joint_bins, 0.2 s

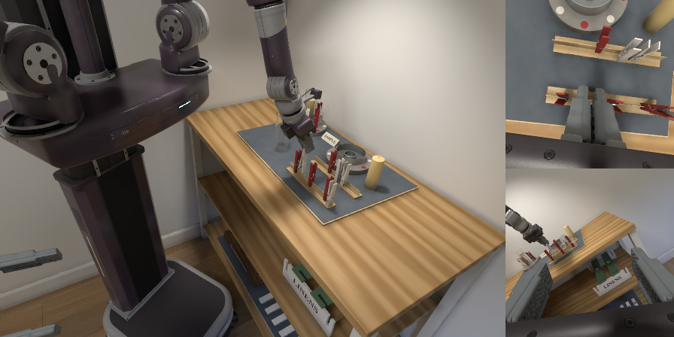R joints 79 56 44 75 -132 -89 -154, 259 -346 1019, 60 79 -7, 72 -58 -38, 94. L joints 13 0 87 79 -110 20 -29, 372 334 955, 26 39 -88, 83 -56 0, 7. Torso joints 850. Base. Camera 625 -408 1408, -42 70 -57, 85 52 2

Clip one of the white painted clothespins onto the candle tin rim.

128 128 128 128 128 128 128 255 139 120 101 152 130 117 101 0 128 128 128 128
